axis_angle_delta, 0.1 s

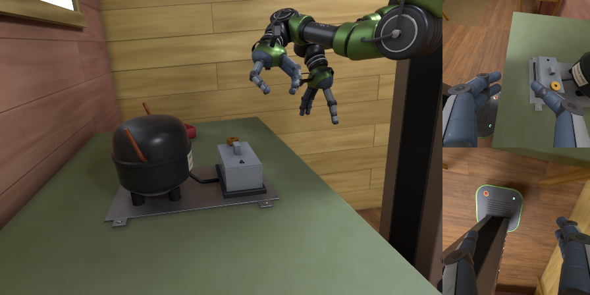R 160 -157 910, 0 0 -100, 26 -97 0, 126, tips 0 -75 146, 12 74 147, -12 74 147. L 344 30 1040, 0 77 -64, 100 0 0, 49, tips 0 34 145, 12 -33 147, -12 -33 147. Base. Camera 564 766 1154, -8 -94 -32, -99 11 -8

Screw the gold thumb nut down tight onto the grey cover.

done
